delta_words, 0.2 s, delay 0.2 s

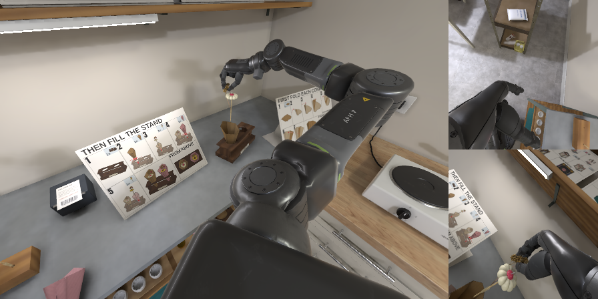R 11 270 686, -33 89 32, -85 -43 31, 5, tips 15 34 125, 24 54 126, 7 55 125, -10 41 61, -22 40 55. L -507 315 -323, -25 66 71, 32 -64 70, 96, tips 15 12 123, 23 -104 125, 7 -106 126, -10 -41 66, -21 -39 60. Base. Head -68 42. Camera 636, 0 67 74, 100 0 0

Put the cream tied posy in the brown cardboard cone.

R right 4 down 21 away 6 cw 1 close 5t501505499i499497499m500499499r500500500l500500500 L right 0 tipaway 0t500500500i501499500m500500500r500500499l500500500 B500500500 E501500
